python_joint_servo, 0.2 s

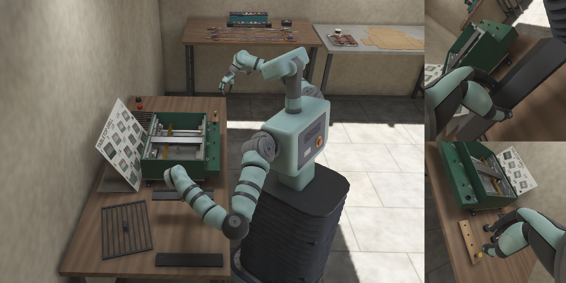R joints 71 60 -42 71 132 -93 -20, 596 -262 212, 0 0 -100, 34 94 0, 27, tips 12 20 104, 17 59 105, 3 59 105. L joints -31 60 40 126 123 -88 -17, 278 416 121, -2 1 -100, -65 76 2, 51, tips 12 -7 105, 18 -71 105, 3 -72 105. Torso joints 221. Base. Camera -500 1150 1176, 52 -61 -59, -76 -65 1
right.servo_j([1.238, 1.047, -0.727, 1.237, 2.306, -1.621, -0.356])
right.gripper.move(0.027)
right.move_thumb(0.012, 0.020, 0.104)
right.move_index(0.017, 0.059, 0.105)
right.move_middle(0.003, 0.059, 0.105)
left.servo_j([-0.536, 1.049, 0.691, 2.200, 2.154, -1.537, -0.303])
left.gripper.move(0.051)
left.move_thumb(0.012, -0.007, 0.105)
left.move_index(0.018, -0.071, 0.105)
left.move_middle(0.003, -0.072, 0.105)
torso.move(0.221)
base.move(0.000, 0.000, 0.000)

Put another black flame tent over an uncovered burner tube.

right.move_thumb(0.013, 0.019, 0.105)
right.move_middle(0.003, 0.058, 0.105)
left.servo_j([-0.406, 1.178, 0.617, 2.214, 2.139, -1.485, -0.157])
left.gripper.move(0.036)
left.move_thumb(0.013, -0.021, 0.104)
left.move_index(0.018, -0.062, 0.105)
left.move_middle(0.004, -0.066, 0.104)
